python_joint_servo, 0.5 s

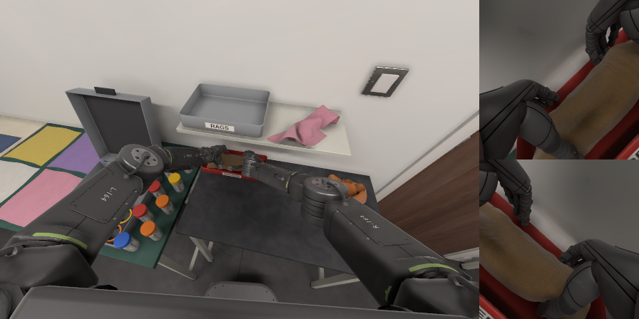R joints 55 -1 -92 39 10 -38 89, 653 5 32, 21 7 -98, 98 -4 21, 61, tips 13 3 104, 18 76 106, 3 76 105, -11 77 102, -23 77 91. L joints 69 13 -130 41 -28 -4 148, 674 119 31, 18 -13 -98, -93 31 -21, 81, tips 12 9 104, 18 -87 105, 3 -88 105, -11 -89 102, -23 -86 87. Torso joints 845. Base. Camera 131 5 709, 63 4 -78, 6 -100 0
right.servo_j([0.965, -0.009, -1.614, 0.678, 0.171, -0.656, 1.554])
right.gripper.move(0.061)
right.move_thumb(0.013, 0.003, 0.104)
right.move_index(0.018, 0.076, 0.106)
right.move_middle(0.003, 0.076, 0.105)
right.move_ring(-0.011, 0.077, 0.102)
right.move_little(-0.023, 0.077, 0.091)
left.servo_j([1.206, 0.223, -2.269, 0.711, -0.485, -0.078, 2.580])
left.gripper.move(0.081)
left.move_thumb(0.012, 0.009, 0.104)
left.move_index(0.018, -0.087, 0.105)
left.move_middle(0.003, -0.088, 0.105)
left.move_ring(-0.011, -0.089, 0.102)
left.move_little(-0.023, -0.086, 0.087)
torso.move(0.845)
base.move(0.000, 0.000, 0.000)

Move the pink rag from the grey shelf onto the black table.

right.servo_j([0.973, 0.079, -1.613, 0.892, 0.031, -0.787, 1.656])
right.gripper.move(0.081)
right.move_thumb(0.013, -0.010, 0.104)
right.move_index(0.018, 0.089, 0.105)
right.move_middle(0.003, 0.090, 0.105)
right.move_ring(-0.011, 0.090, 0.102)
right.move_little(-0.023, 0.088, 0.085)
left.servo_j([1.265, 0.325, -2.231, 0.934, -0.396, -0.234, 2.417])
left.move_thumb(0.012, 0.011, 0.104)
left.move_index(0.018, -0.089, 0.105)
left.move_middle(0.003, -0.090, 0.105)
left.move_ring(-0.011, -0.090, 0.102)
left.move_little(-0.024, -0.088, 0.085)
base.move(0.000, 0.000, 0.001)
